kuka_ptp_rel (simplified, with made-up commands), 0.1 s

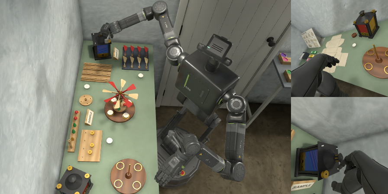R joints 64 122 -88 98 52 -65 56, 75 -779 228, -44 -16 -89, 33 -95 1, 22, tips 15 21 124, 15 73 126, 6 43 74, -10 41 66, -22 39 59. L joints 56 40 -37 116 44 -102 46, 483 203 287, 0 0 -100, -100 0 0, 96, tips 15 12 123, 21 -106 124, 4 -106 125, -13 -107 122, -28 -104 102. Torso joints 363. Base. Camera 939 374 1521, -45 -37 -81, -74 67 10

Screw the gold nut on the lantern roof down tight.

R: PTP_REL {A1 1.66, A2 1.69, A3 -0.09, A4 -0.59, A5 3.41, A6 2.77, A7 -2.04}
R: GRIP(22.0)
